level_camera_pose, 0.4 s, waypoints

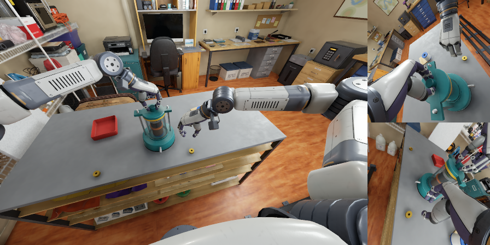R 25 432 354, 0 100 1, -97 -1 24, 30, tips 14 24 124, 24 69 125, 6 69 126, -10 40 66, -22 39 59. L -140 341 435, -1 100 0, -88 -1 -47, 20, tips 15 -27 124, 24 -62 125, 7 -62 125, -10 -40 60, -21 -40 54. Base. Camera 568, 0 71 70, 100 0 0
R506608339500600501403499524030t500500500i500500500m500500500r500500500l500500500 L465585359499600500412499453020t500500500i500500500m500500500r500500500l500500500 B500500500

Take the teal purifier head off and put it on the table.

R503595341500600501410500543030m499500500 L465580359499600500412499453005t502476492i498513496m499511495r500499497l500499498
